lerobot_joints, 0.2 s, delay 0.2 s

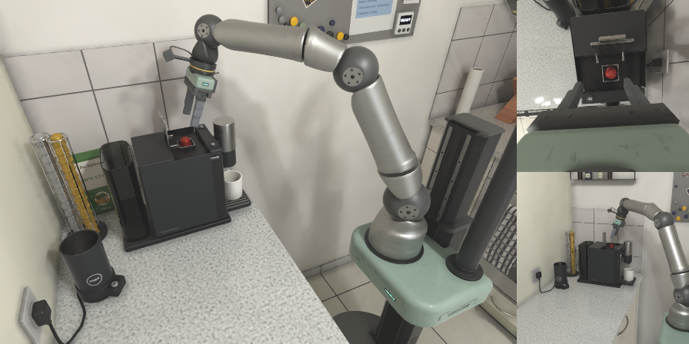R joints 37 22 -7 64 16 80 -44, 517 -353 1253, 33 0 -94, 0 -100 0, 77. Torso joints 514. Camera 675 500 1629, -32 -77 -55, -92 39 -1
{"j1.pos": 36.8, "j2.pos": 22.5, "j3.pos": -7.0, "j4.pos": 63.8, "j5.pos": 16.1, "j6.pos": 79.7, "j7.pos": -44.1, "grip.pos": 70, "t1.pos": 514.0}

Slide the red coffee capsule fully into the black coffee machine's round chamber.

{"j1.pos": 36.5, "j2.pos": 18.4, "j3.pos": -6.8, "j4.pos": 65.7, "j5.pos": 16.4, "j6.pos": 81.1, "j7.pos": -43.8, "grip.pos": 73, "t1.pos": 513.9}
